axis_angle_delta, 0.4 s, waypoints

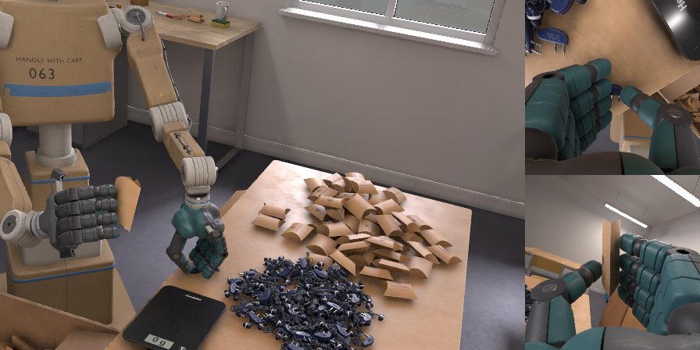R 829 -13 299, 66 61 45, 48 -80 37, 22, tips 0 -28 181, 43 20 184, 14 20 184, -14 20 184, -43 20 184. L 675 242 30, -1 6 -100, 7 -100 -6, 12, tips 0 26 180, 43 -12 183, 14 -12 183, -14 -12 183, -43 -12 183. Camera 1932 -291 948, -79 44 -43, 43 90 12

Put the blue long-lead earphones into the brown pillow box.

right position: 0.0 0.0 0.0; gripper: 0.7; thumb: 0.0 0.7 -0.2; index: 0.0 -0.3 -0.1; middle: 0.0 -0.3 -0.1; ring: 0.0 -0.3 -0.1; little: 0.0 -0.3 -0.1
left position: -1.1 -0.6 -0.1; rotation: 0.00 0.00 -1.00 17.4; gripper: 1.0; thumb: 0.0 -0.1 0.0; index: 0.0 0.1 0.0; middle: 0.0 0.1 0.0; ring: 0.0 0.1 0.0; little: 0.0 0.1 0.0
